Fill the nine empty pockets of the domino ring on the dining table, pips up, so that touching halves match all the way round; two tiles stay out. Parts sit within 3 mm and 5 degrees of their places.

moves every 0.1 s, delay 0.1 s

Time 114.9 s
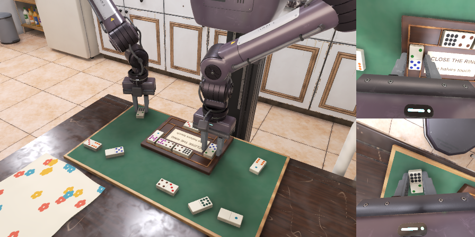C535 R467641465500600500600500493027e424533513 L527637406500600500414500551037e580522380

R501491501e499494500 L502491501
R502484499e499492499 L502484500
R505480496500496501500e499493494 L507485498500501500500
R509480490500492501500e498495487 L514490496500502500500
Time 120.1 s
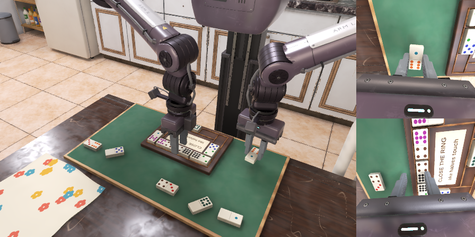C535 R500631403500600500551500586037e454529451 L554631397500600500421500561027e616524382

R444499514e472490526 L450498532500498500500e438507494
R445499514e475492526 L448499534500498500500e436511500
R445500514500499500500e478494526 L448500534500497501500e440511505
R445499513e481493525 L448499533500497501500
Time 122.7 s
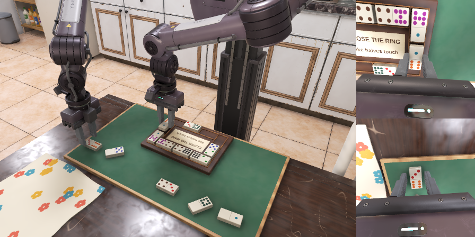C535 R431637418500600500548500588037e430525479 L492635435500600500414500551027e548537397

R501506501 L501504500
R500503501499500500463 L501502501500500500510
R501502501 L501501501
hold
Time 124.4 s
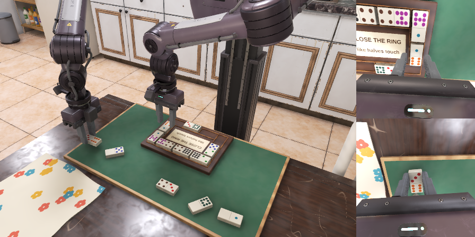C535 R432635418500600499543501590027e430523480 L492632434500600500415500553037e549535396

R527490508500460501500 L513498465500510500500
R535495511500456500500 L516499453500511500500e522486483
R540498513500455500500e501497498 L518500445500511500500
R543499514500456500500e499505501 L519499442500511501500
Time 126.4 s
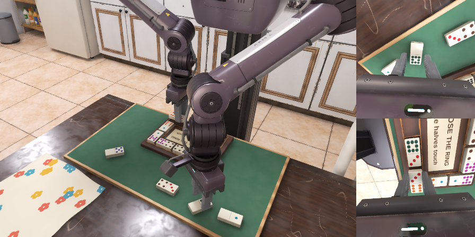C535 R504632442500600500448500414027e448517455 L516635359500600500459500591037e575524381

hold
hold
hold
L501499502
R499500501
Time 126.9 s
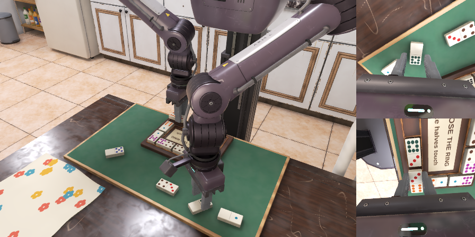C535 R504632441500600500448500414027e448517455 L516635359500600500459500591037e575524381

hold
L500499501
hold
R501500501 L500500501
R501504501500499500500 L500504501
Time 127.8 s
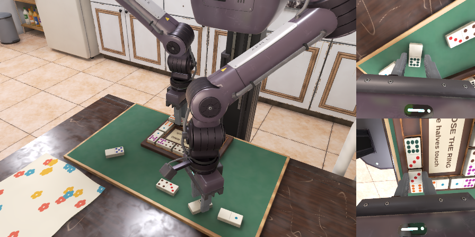C535 R504635441500600500449500414027e448519455 L516638360500600500459500591037e574526382

R500503501500500500510 L500504501500500500463
L501502502
hold
hold
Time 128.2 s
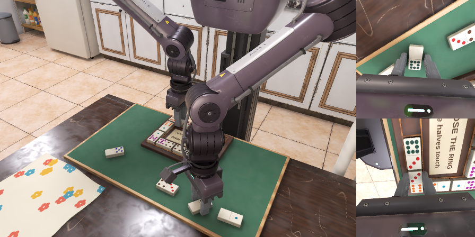C535 R504637441500600500449500414027e448520455 L516641360500600500459500591037e573528382

hold
hold
R501498501 L500498500
R501491501 L500491501
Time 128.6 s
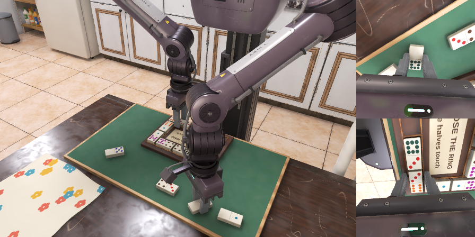C535 R504637441500600500449500414037e448520455 L516641360500600500459500591027e573528382

R499485501 L500483502500499500500
R494485498500496500500 L502479507500492500500
R490489493500492500500 L503480514500482500500
R482494487500488500500e488496512 L504485524500472500500
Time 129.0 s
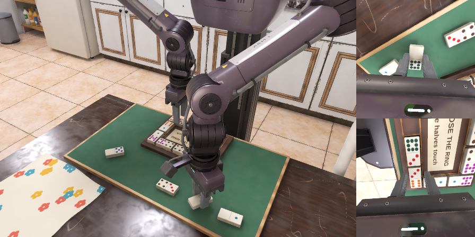C535 R503632441500600500451500413037e447516456 L516635361500600500454500589027e576524381

R473498482499484500500e482507518 L505490533500464500500
R465500478500483500500e482507520 L507495543500460500500
R458500474500482500500e484504518 L508499551500459500500e512510498
R456499471500482500500e488502515 L510500553500459499500
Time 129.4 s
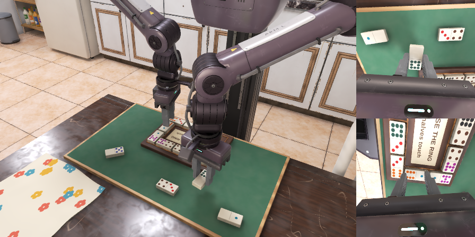C535 R492631433500600500472500404037e441517463 L518630374500600500416500555027e584525379

R456499471500482500500 L509498553500459499500
R457500471500482500500 L509500554500460500500
R458500471499482501500 L509500553500460500500
R463504475499482501500 L510500553501459500500e494514503
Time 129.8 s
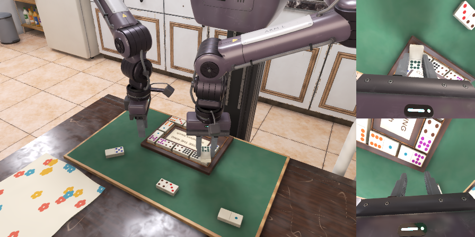C535 R472631420501600500499500400037e437516467 L522630398500600499400500496027e587531380

R470507480500483500500 L509500552500459500500e485506503
R479508486500486500500 L507500546500459500500e480499503
R487507491499490501500 L506502536500460500500e483503504
R494504496499495501500 L505504526501467500500e490508504
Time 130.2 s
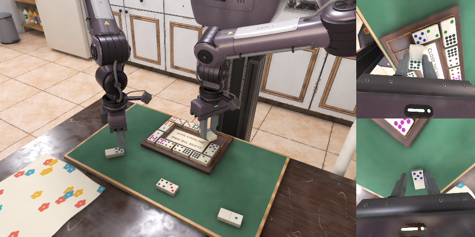C535 R458634410501600500524500403037e439516465 L525630420500600499421500439027e581534381

L504506518501477500500e492505503
R501499501500500500500 L503504509500488500500e494499501
Le497499501
hold
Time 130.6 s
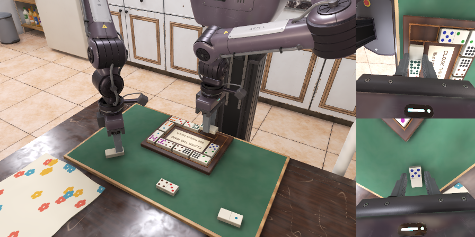C535 R456635409500600499528499404037e440516464 L527632428500600500448500414027e577536382

hold
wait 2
L501499500
hold
L501500500
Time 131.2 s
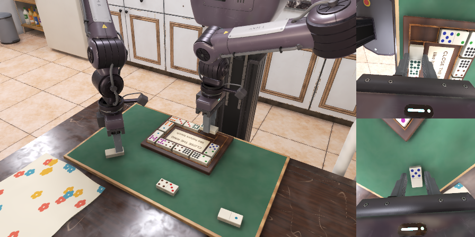C535 R456635409500600500528500404037e440516464 L527632428500600500449500414027e577536382

hold
hold
R500504500 L501504501500499500500
R500509500 L501508501
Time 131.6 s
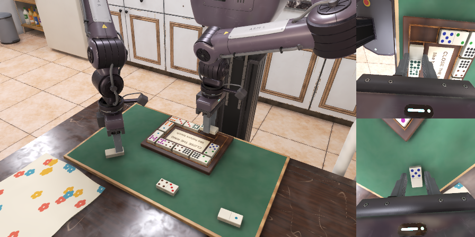C535 R456635409500600499528499404037e440516464 L527633428500600500449500414027e577536382

R500511501 L501508500
R500509501 L500506500
R501506501 L501504501
R501504501500500500463 L501502501500500500510
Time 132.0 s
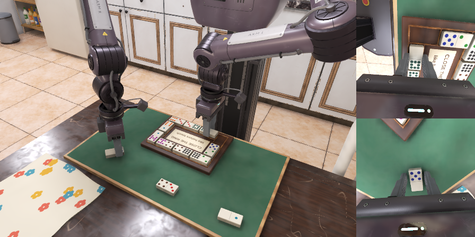C535 R456640409500600500528500404037e441519463 L527636428500600500449500414027e577538383

L501501501
hold
hold
hold
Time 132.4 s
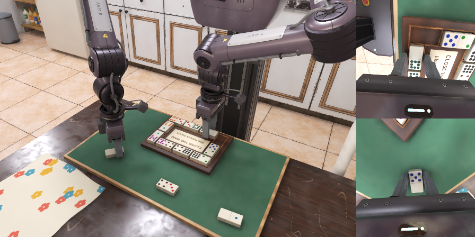C535 R456641409500600500528500404028e441520462 L527637428500600500449500414037e577538383

hold
R501498501 L500498500
R501491501 L501491500
R502484501500502500500 L502485500
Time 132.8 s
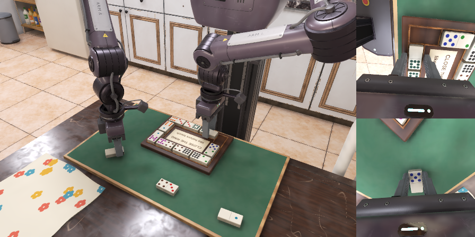C535 R456640409500600500528500404027e441520463 L527636428500600500449500414037e577538383

R508480501500510500500 L506485497
R515480502500519500500 L512489492
R526484503500531500500 L520493484
R538490504500540500500 L528495477
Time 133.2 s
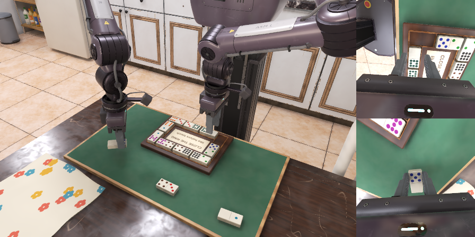C535 R461632409500600499507499400027e439516465 L530631425500600500449500414037e581535381

R549496505500543500500 L537492469
R557498505500544500500 L544488464e561479499
R561499505500545500500 L546487463
R561499506500545500500 L546486463
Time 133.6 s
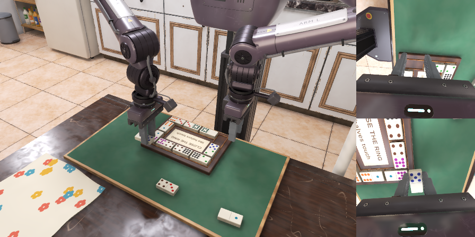C535 R483630411500600499444499417027e442522462 L547627410500600500449500414037e603528379

R559500506500544500500 L545486463
R558500506500544499500 L543487464
R559500506500545499500e531518479 L538489469
R558500506500545500500e537509476 L531490475
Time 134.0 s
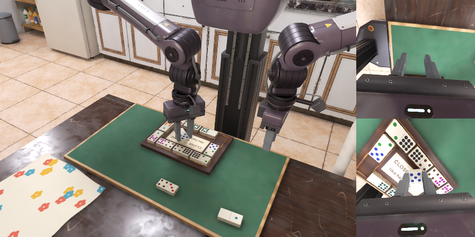C535 R510630413500600500404500471027e452532453 L567621394500600500449500414037e632522388

R549500506500545500500e536505479 L522493482
R540501505500543500500e530503485 L513495489
R528504504500535500500e523508491 L506497495
R517506503499526500500e516505494
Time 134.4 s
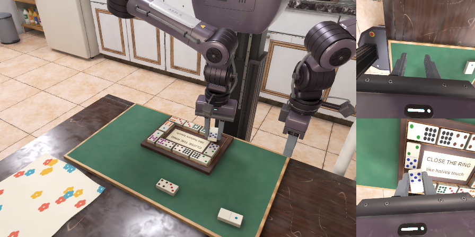C535 R531631415500600500406500535027e467535444 L576618387500600500449500414037e643521396

R508504502499514499500e509500496
hold
hold
R500499502500500500500
hold
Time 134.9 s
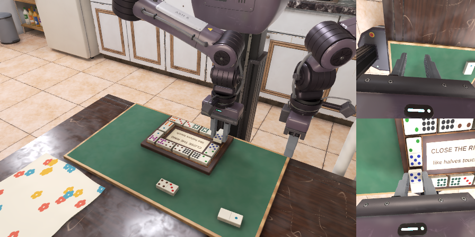C535 R534632416500600500414500551027e471536443 L576618387500600500449500414037e643521396

hold
hold
L499499502
hold
L499499502
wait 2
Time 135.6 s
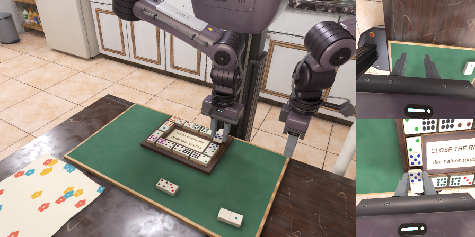C535 R534632416500600500414500551027e471536443 L576618387500600500449500414037e643521396

R499504501500501500500
R499508501500502500500
R499508502
R499506501
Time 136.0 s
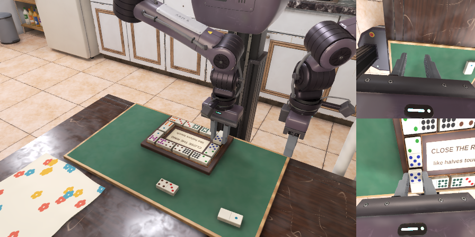C535 R534635416500600500415500552027e471537443 L576618387500600500449500414037e643521396

R500505501
R500503501500500500510
R500501501
hold
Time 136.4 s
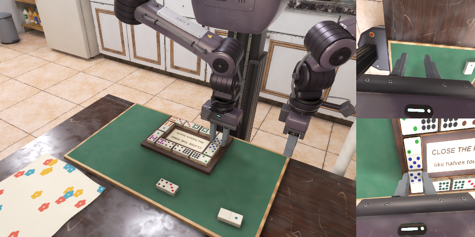C535 R533637416500600500415500552027e472538443 L576618387500600500449500414037e643521396

hold
R500498501
R499491501
R498484502
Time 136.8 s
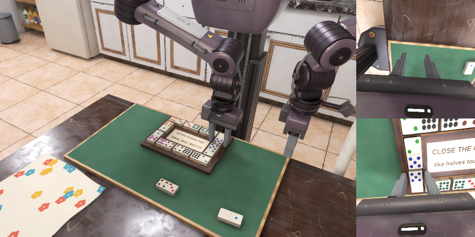C535 R534636416500600500415500552037e472538443 L576618387500600500449500414037e643521396

R495485505
R489490508
R481493512
R474494517e475487510
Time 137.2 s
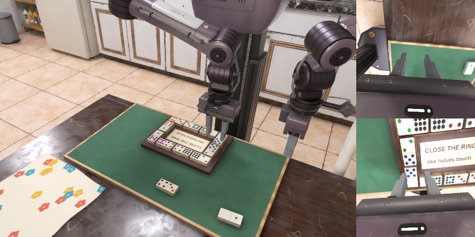C535 R530631418500600500415500552037e468535444 L576618387500600500449500414037e643521396

R466491522e470478513
R460487525e464479520
R457486527
R457486528
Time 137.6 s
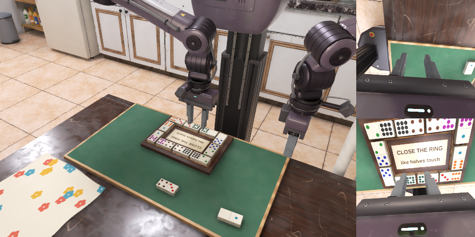C535 R514626427500600500415500552037e454528451 L576618387500600500449500414037e643521396

R457486528
R457486527
R458486527
R459486526e473484547
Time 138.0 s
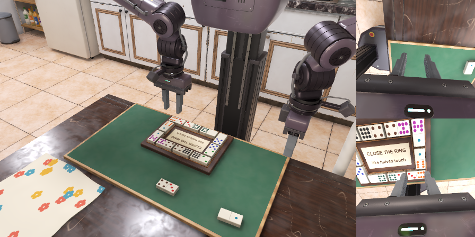C535 R495620439500600499415500552037e437522467 L576618387500600500449500414037e643521396

R464488523
R471490519
R479493513 L500499501
R486496508
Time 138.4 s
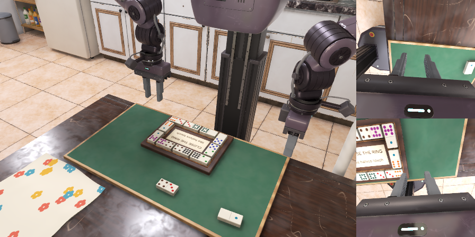C535 R480615448500600500415500552037e427517487 L576618387500600500449500414037e643521396

R493498505
hold
hold
hold
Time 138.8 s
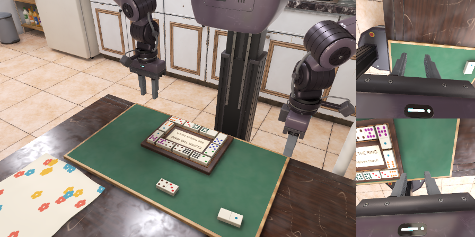C535 R478615449500600500415500552037e426516492 L576618387500600500449500414037e643521396

hold
hold
hold
hold
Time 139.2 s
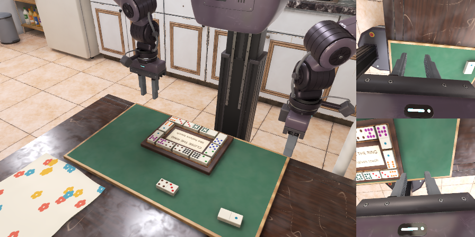C535 R478615449500600500415500552037e426516492 L576618387500600500449500414037e643521396

hold
hold
hold
hold
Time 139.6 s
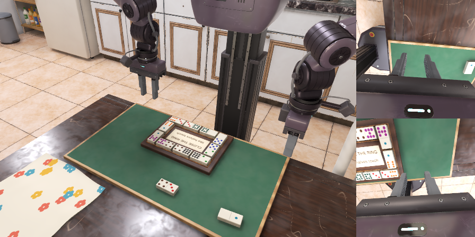C535 R478615449500600500415500552037e426516492 L576618387500600500449500414037e643521396

done
